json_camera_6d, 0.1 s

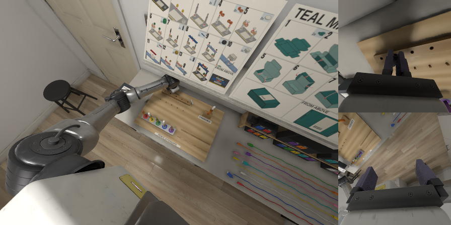R 348 212 151, 0 36 93, 50 81 -32, 94. L 27 -174 842, 5 12 99, 53 84 -13, 11. Base. Head 37 69. Camera 813, 0 -36 -93
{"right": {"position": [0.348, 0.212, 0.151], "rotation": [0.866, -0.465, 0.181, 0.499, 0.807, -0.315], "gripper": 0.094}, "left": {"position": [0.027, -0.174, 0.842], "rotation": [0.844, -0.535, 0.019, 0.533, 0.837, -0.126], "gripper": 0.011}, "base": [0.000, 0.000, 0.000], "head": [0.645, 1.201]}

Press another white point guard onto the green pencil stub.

{"right": {"position": [0.347, 0.212, 0.151], "rotation": [0.867, -0.465, 0.180, 0.499, 0.807, -0.316], "gripper": 0.094}, "left": {"position": [0.013, -0.155, 0.806], "rotation": [0.963, -0.246, -0.106, 0.250, 0.968, 0.027], "gripper": 0.000}, "base": [0.000, 0.000, 0.000], "head": [0.644, 1.200]}
